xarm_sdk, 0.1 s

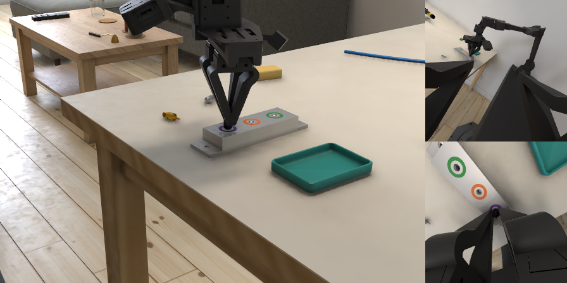R 461 -154 38, 0 -1 -100, -32 -95 1, 9. L 241 154 226, 33 -93 -12, -89 -35 29, 66. Camera 132 -674 275, 47 79 -40, 86 -51 0
right.set_servo_cartesian([460.6, -153.6, 37.7, 179.6, 0.0, -18.8])
right.set_gripper_position(111)
left.set_servo_cartesian([241.2, 154.0, 225.5, 113.1, -71.9, -2.5])
left.set_gripper_position(850)

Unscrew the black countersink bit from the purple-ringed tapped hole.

right.set_servo_cartesian([460.5, -153.9, 37.8, 179.7, 0.2, 4.6])
right.set_gripper_position(0)
left.set_servo_cartesian([241.4, 154.1, 225.7, 113.1, -71.9, -2.4])
